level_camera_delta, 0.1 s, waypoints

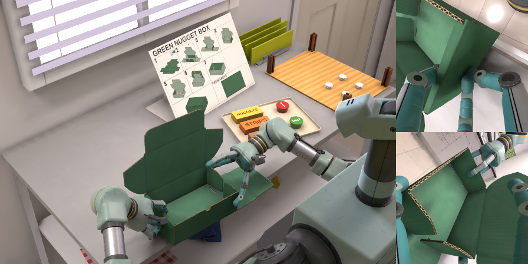R 57 1070 1102, -76 31 -57, -64 -48 60, 142, tips 0 -88 143, 69 40 147, -87 53 134. L -114 1109 978, 42 79 46, 18 42 -89, 14, tips 0 16 143, 18 -9 145, -3 8 140. Base. Camera 1164, 0 63 78, 100 0 0

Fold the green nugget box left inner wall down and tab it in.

R499504498499500501500t500503502i498499500m505493505 L503511502506499493509t500476485i465519472m531508474 B500500500
